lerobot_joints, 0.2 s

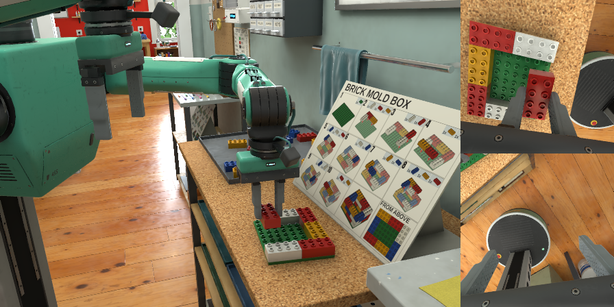R joints 127 58 -93 128 -57 100 -108, 382 -241 306, 0 0 -100, 0 -100 0, 110. L joints 86 8 -88 84 86 -91 6, 578 -71 76, 0 1 -100, -94 -34 0, 30. Torso joints 546. Base. Camera 649 -786 451, -18 92 -33, 98 18 -5
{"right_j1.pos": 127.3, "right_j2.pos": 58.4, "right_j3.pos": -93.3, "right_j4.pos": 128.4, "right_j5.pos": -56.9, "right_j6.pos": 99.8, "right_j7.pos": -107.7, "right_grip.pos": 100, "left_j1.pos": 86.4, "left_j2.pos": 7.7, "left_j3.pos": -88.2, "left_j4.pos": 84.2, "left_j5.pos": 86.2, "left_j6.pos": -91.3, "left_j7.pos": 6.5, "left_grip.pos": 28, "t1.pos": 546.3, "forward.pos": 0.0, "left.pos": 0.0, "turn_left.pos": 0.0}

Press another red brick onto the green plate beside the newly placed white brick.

{"right_j1.pos": 127.2, "right_j2.pos": 58.4, "right_j3.pos": -93.3, "right_j4.pos": 128.4, "right_j5.pos": -56.9, "right_j6.pos": 99.8, "right_j7.pos": -107.7, "right_grip.pos": 100, "left_j1.pos": 85.9, "left_j2.pos": 6.7, "left_j3.pos": -88.5, "left_j4.pos": 83.1, "left_j5.pos": 85.8, "left_j6.pos": -90.9, "left_j7.pos": 3.7, "left_grip.pos": 0, "t1.pos": 546.3, "forward.pos": 0.0, "left.pos": 0.0, "turn_left.pos": 0.0}
